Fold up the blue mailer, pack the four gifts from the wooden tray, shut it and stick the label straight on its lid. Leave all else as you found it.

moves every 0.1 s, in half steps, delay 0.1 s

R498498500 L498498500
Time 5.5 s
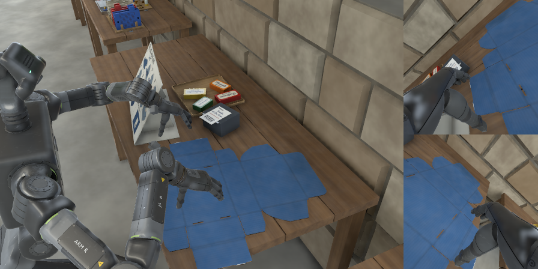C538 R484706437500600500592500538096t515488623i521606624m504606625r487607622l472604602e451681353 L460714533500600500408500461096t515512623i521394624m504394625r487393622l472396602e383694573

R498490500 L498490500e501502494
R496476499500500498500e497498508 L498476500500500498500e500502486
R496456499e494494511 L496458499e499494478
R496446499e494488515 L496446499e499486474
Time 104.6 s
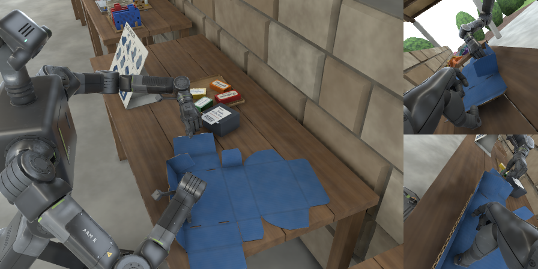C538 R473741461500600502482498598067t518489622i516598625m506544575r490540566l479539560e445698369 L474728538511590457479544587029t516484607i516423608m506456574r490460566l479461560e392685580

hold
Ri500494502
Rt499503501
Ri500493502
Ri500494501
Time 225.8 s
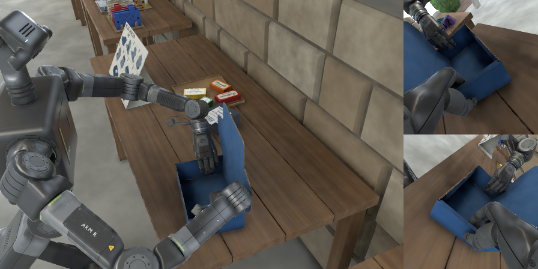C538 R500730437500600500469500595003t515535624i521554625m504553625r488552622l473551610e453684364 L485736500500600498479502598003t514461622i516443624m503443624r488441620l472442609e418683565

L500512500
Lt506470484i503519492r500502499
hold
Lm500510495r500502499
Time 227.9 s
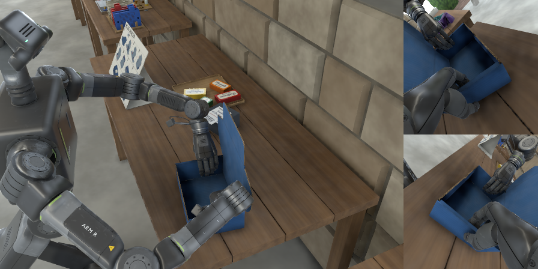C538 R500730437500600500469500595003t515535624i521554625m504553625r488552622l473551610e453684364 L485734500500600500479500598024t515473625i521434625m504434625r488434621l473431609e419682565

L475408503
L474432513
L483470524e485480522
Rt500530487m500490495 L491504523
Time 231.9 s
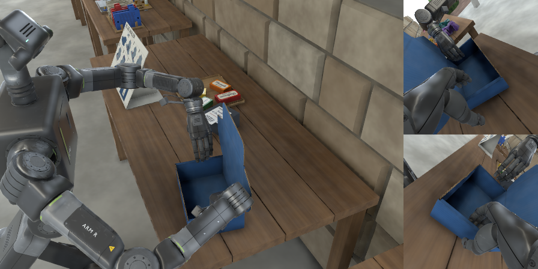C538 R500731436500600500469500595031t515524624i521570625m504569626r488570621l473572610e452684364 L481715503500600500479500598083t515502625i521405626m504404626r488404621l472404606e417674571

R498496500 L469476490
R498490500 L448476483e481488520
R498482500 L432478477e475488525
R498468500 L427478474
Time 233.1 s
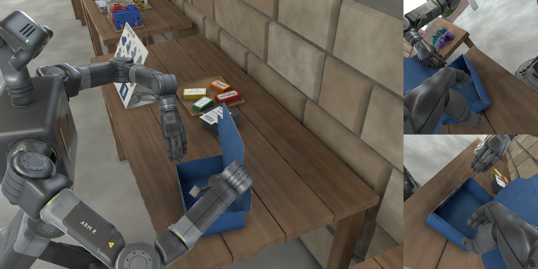C538 R500712436500600500469500595031t515524624i521570625m504569626r488570621l473572610e455678363 L460707496500600500479500598083t515502625i521405626m504404626r488404621l472404606e409671578

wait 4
R496498499 L498498502
hold
hold
hold
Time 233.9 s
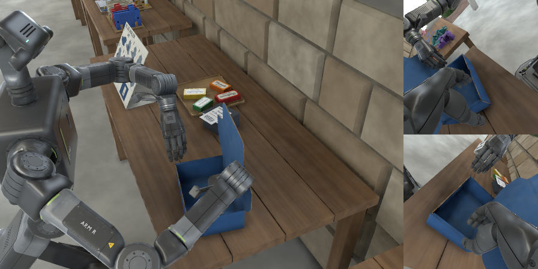C538 R499712436500600500469500595031t515524624i521570625m504569626r488570621l473572610e455678363 L460706496500600500479500598083t515502625i521405626m504404626r488404621l472404606e409670578

Re503488496
R498498502e506472489
Re508458485
Re508456485
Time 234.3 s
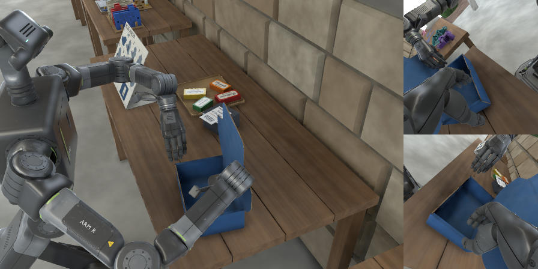C538 R499712436500600500470500595031t515524624i521570625m504569626r488570621l473572610e456675362 L460706496500600500479500598083t515502625i521405626m504404626r488404621l472404606e409670578

Re510452487
Re509452489
Re507456491
Re509454495
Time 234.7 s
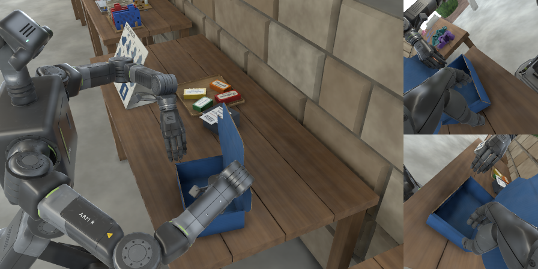C538 R499712437500600500469500595031t515524624i521570625m504569626r488570621l473572610e457666359 L460707496500600500479500598083t515502625i521405626m504404626r488404621l472404606e409670578

Re506458497
Re506458499
R498498500
hold
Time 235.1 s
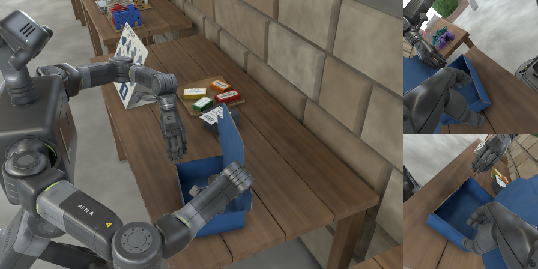C538 R499712437500600500469500595031t515524624i521570625m504569626r488570621l473572610e459657358 L460706496500600500479500598083t515502625i521405626m504404626r488404621l472404606e409670578

L498498500
hold
hold
R493494495506512499500
R485492490512526498500
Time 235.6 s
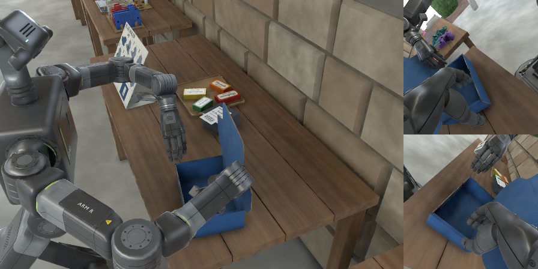C538 R499712437500600500470500595031t515524624i521570625m504569626r488570621l473572610e459656358 L460706496500600500479500598083t515502625i521405626m504404626r488404621l472404606e409670578

R476490483521542497500
R468488480527552497500e432496420
R467486477533562496500e418490417
R465486477535566496500
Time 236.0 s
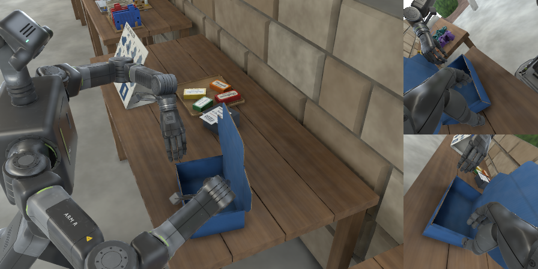C538 R495711434505599515501485599031t515524624i521570625m504569626r488570621l473572610e449656346 L460706496500600500479500598083t515502625i521405626m504404626r488404621l472404606e409670578

R468488482531558496500
R472488486525548495500
R477490489521542497500
R479490491518534498500
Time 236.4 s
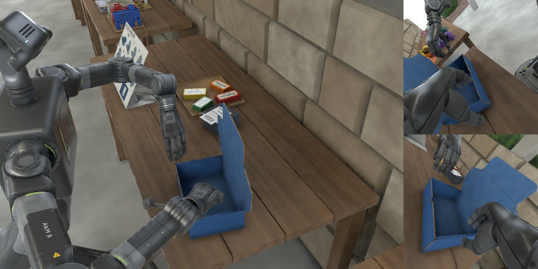C538 R489708430517594531538465586031t515524624i521570625m504569626r488570621l473572610e433654333 L460706496500600500479500598083t515502625i521405626m504404626r488404621l472404606e409671578

R484494496514524500500
R492496499508514499500
R498496500
hold
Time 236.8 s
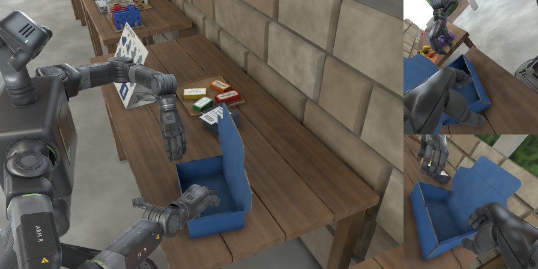C538 R487707429523591535549458576031t515524624i521570625m504569626r488570621l473572610e426654329 L460706496500600500479500598083t515502625i521405626m504404626r488404621l472404606e409671578

hold
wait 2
B500501498
B500507490
L498498502 B499516477
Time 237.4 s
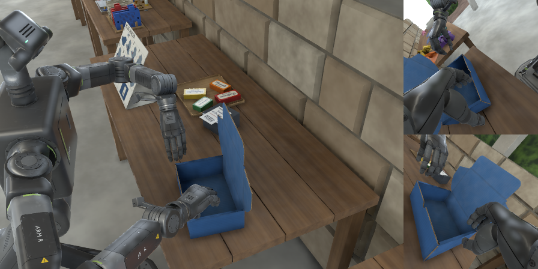C538 R487707429523591535550458576031t515524624i521570625m504569626r488570621l473572610e426653329 L460706496500600500479500598083t515502625i521405626m504404626r488404621l472404606e409671578

B499527463
B499536450
B499543439
B499547432
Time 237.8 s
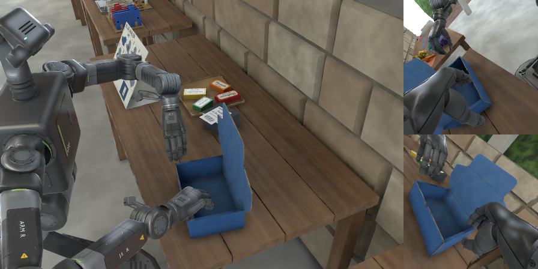C538 R481707427527591533557458570031t515524624i521570625m504569626r488570621l473572610e410654335 L461706496500600501489499599083t515502625i521405626m504404626r488404621l472404606e418670585

B499551428
B499551428
B499550429
B500546434
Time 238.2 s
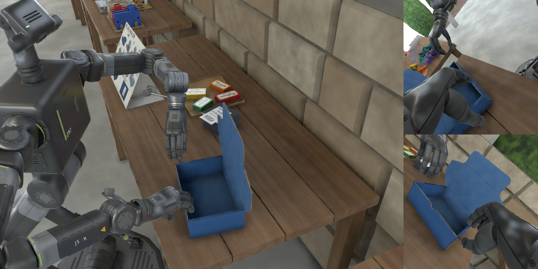C538 R468707427533591526571458557031t515524624i521570625m504569626r488570621l473572610e380654351 L463706499500600500510500599083t515502625i521405626m504404626r488404621l472404606e441671593

B500540443
B499533454
B499523466
B499512481
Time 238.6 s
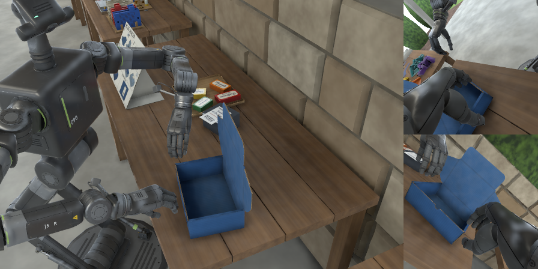C538 R459707429537591520579458544031t515524624i521570625m504569626r488570621l473572610e358653369 L466706500500600500528500596083t515502625i521405626m504404626r488404621l472404606e460671596

hold
hold
hold
hold
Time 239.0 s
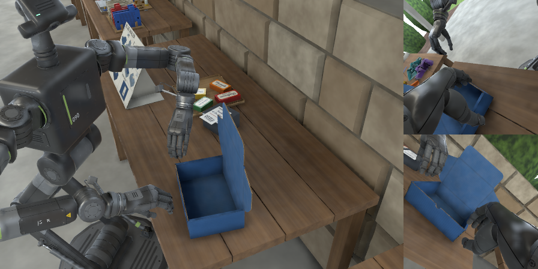C538 R457707428538591519581458541031t515524624i521570625m504569626r488570621l473572610e354653372 L466706499500600500531500595083t515502625i521405626m504404626r488404621l472404606e464671596

R501498506
hold
hold
hold
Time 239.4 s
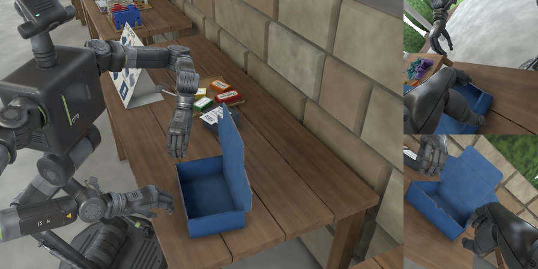C538 R457707428538591519581458541031t515524624i521570625m504569626r488570621l473572610e354654372 L466706500500600500531500595083t515502625i521405626m504404626r488404621l472404606e464671596

L499500524500498500500
L501502555
L502504589500496500500
L503504613500494500500
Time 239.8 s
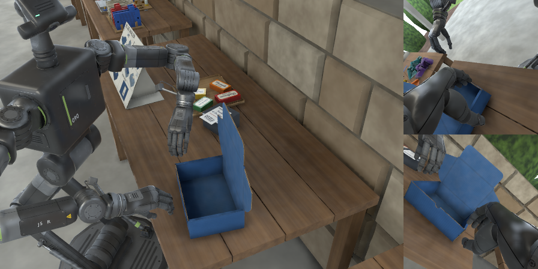C538 R457707428538591519581458541031t515524624i521570625m504569626r488570621l473572610e354654372 L466707504500600501530499595083t515502625i521405626m504404626r488404621l472404606e461670601

L502504627500492500500
L501506635500492500500
L502508637500492500500
L502506637500492500500
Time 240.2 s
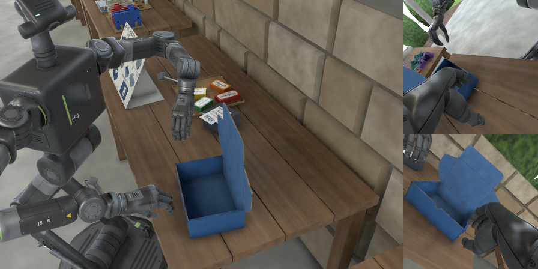C538 R457707429538591519581458541031t515524624i521570625m504569626r488570621l473572610e354654372 L467708529501600500525500597083t515502625i521405626m504404626r488404621l472404606e445663622

L504506638500492500500
L504508636502492502500
L504508636502492502500
L505506634502492500500e424438522
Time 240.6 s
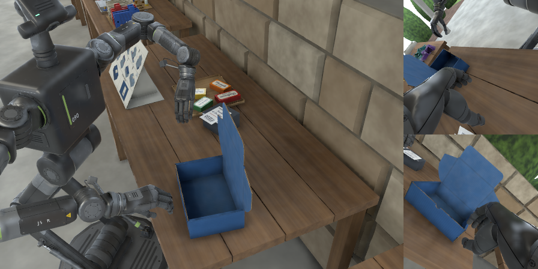C538 R457707429538591519581458541031t515524624i521570625m504569626r488570621l473572610e354654372 L468710558500600500519500598083t515502625i521405626m504404626r488404621l472404606e424647636

L504506638500492500500
L504506638500492500500
L504508638502494500500
L504508636502494500500
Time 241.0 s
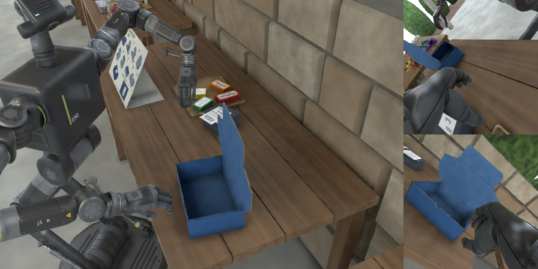C538 R457707429538591519581458541031t515524624i521570625m504569626r488570621l473572610e354654372 L469711586500600499513501599083t515502625i521405626m504404626r488404621l472404606e410636639

L505508634502492500500
L504508636502492500500
L505508634502492500500
L505510634502492500500
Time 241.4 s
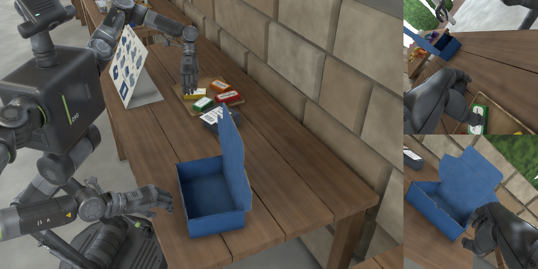C538 R457707429538591519581458541031t515524624i521570625m504569626r488570621l473572610e354654372 L470713615500600500508500600083t515502625i521405626m504404626r488404621l472404606e406633640

L505522620502494500500
L503536599502494502500
L502548559
L503550521502500500500
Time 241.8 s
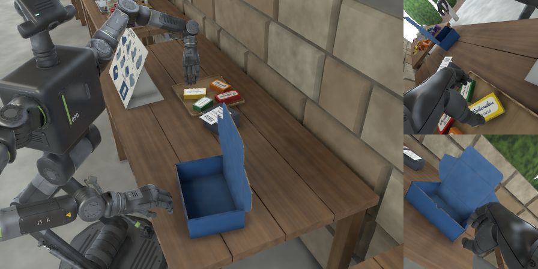C538 R457707429538591519581458541031t515524624i521570625m504569626r488570621l473572610e354654372 L470717640500600499502501600083t515502625i521405626m504404626r488404621l472404606e411637640

L502532498
L501512496
hold
hold
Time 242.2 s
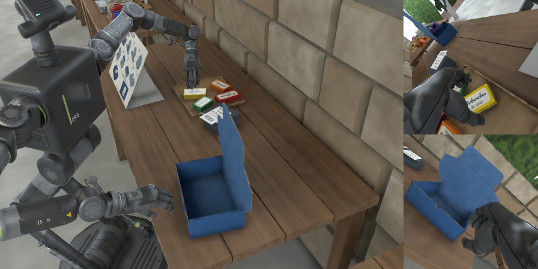C538 R457707429538591519581458541031t515524624i521570625m504569626r488570621l473572610e354654372 L470724643500600500502500600083t515502625i521405626m504404626r488404621l472404606e414641639

hold
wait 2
L503496494
hold
hold
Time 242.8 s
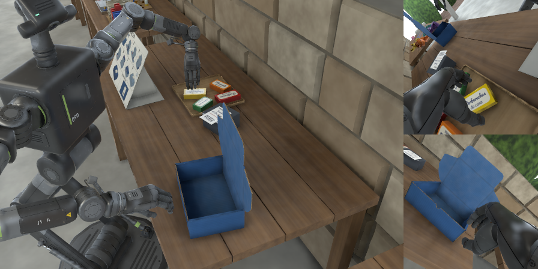C538 R457707429538591519581458541031t515524624i521570625m504569626r488570621l473572610e354654372 L471725643500600500502500600083t515502625i521405626m504404626r488404621l472404606e414641639

hold
L511522491t500497500i500503500m500504500r500506500l500503501
L520546486500502500500
L516558488i500504500m500504500r500506500
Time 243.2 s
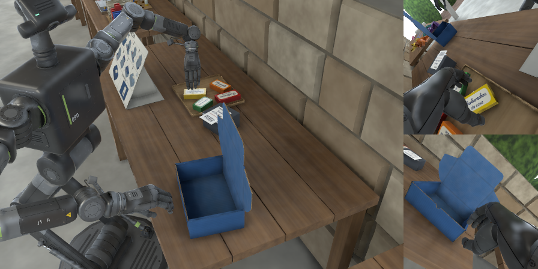C538 R457707429538591519581458541031t515524624i521570625m504569626r488570621l473572610e354654372 L471726642500600500502500600081t515502625i521406626m504405626r488406621l473405607e415642639

L507550495t500497500i500504500m500505500r500506500l500505502
L500536498r500506500l500510502
L500524498t500498500i500504500m500505500r500506500
L500510498t500498500i500504500m500505500r500505500
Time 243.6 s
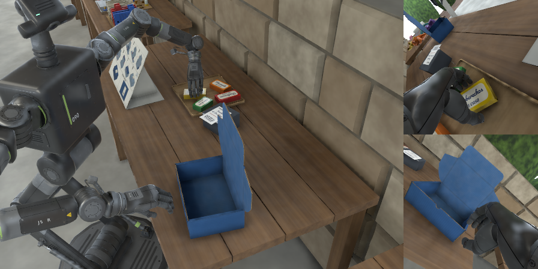C538 R457707429538591519581458541031t515524624i521570625m504569626r488570621l473572610e354654372 L473737641500600500503500600072t515498625i521411626m504411626r488414621l473412609e421647637

Lt500498500i500504500m500505500r500505500l500503500
Lt500498500i500504500m500505500r500505500l500504500
Lt500498500i500504500m500505500r500499500
Lt500498500i500504500m500506500l500503500
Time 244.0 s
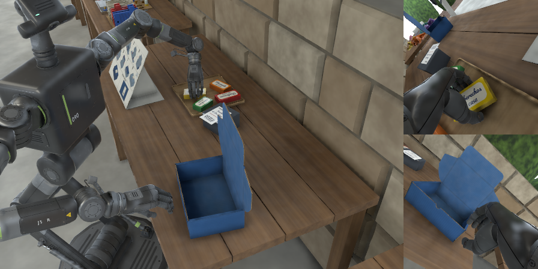C538 R457707429538591519581458541031t515524624i521570625m504569626r488570621l473572610e354654372 L473738641500600500503500600064t515495625i521416626m504417626r488420621l473419610e422648637

Lt500498500i500504500m500506500l500504500
Lt500497500i500505500m500501500
Li500505500l500503500
L500494500t500502500i500505500l500504500
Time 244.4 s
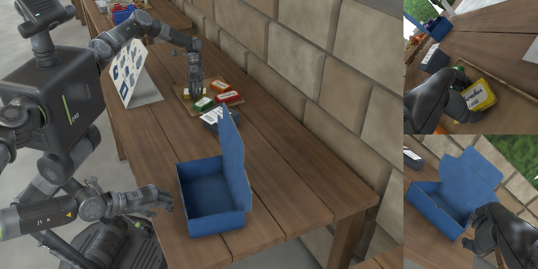C538 R457707429538591519581458541031t515524624i521570625m504569626r488570621l473572610e354654372 L473738641500600500503500600057t515493625i521421626m504422626r488418621l473423609e422648637

L500488498t500499499i500502499m500502499l500502500
L500472498t500491500i500504499m500504499r500501500
L500454498t501482499i500506499m500506499r500502500
L500432498t501482499i500508499m500505499
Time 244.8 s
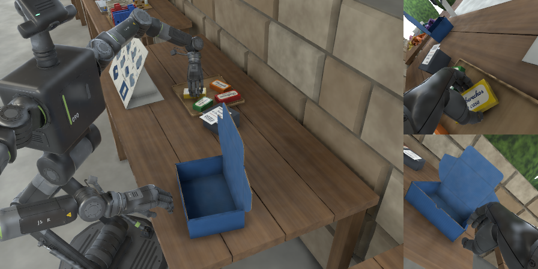C538 R457707429538591519581458541031t515524624i521570625m504569626r488570621l473572610e354654372 L473736641500600500503500600055t515493624i521423625m504423625r488418621l473426609e421647637

L500422498t501482499i500511499m500507499r500502500l499501500
L500444498t501483498i500512498m500509498r500502500l499503500
hold
Lr500502500
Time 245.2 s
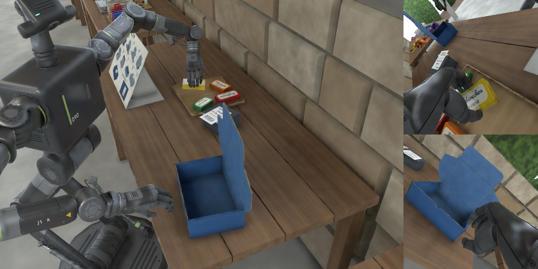C538 R457707429538591519581458541031t515524624i521570625m504569626r488570621l473572610e354653372 L473723641500600500503500600052t515491625i521424625m504423626r488420621l472427609e415641639

hold
hold
L501492476496500501500t500481499i499510499r500502500
L504488450492498501500
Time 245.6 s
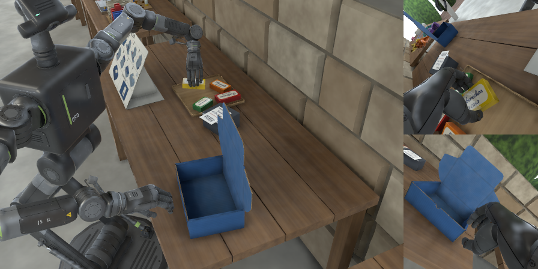C538 R457707429538591519581458541031t515524624i521570625m504569626r488570621l473572610e354654372 L473723641500600500503500600052t515491624i521424625m504424625r488422621l472429609e415641639

L506482420488494498500
L507478398484492498500
L508474380480492499500m500507498r500502500
L508474374478492499500
